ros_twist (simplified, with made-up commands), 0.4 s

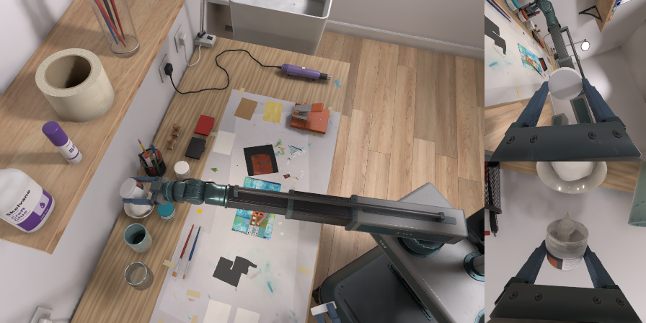R 811 -767 151, 76 -60 -27, 62 78 0, 66. L 486 -140 216, -26 -97 0, -25 7 97, 65. Camera 741 -158 1252, -25 -41 -88, -87 50 1

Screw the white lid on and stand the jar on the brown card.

right_twist: {linear: {x: 0.000, y: -0.001, z: 0.008}, angular: {x: 0.00, y: 0.00, z: 0.00}}
right_gripper: {position: 0.056}
left_twist: {linear: {x: 0.000, y: -0.001, z: 0.011}, angular: {x: 0.00, y: 0.00, z: 0.00}}
left_gripper: {position: 0.056}
